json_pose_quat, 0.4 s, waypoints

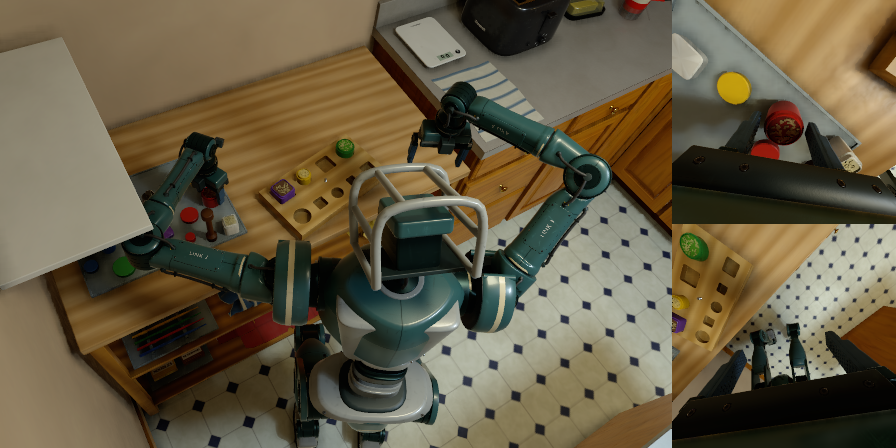R 386 -123 291, 1 0 -100, 0 -100 0, 110. L 413 452 46, 1 -1 -100, -54 -84 0, 62. Base. Camera -431 215 1299, 52 -8 -85, 0 -100 10
{"right": {"position": [0.386, -0.123, 0.291], "rotation": [0.002, 1.000, 0.000, 0.003], "gripper": 0.110}, "left": {"position": [0.413, 0.452, 0.046], "rotation": [0.003, 0.960, -0.280, 0.006], "gripper": 0.062}, "base": [0.000, 0.000, 0.000]}

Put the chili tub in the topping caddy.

{"left": {"position": [0.413, 0.452, 0.041], "rotation": [-0.001, 0.960, -0.280, 0.007]}}
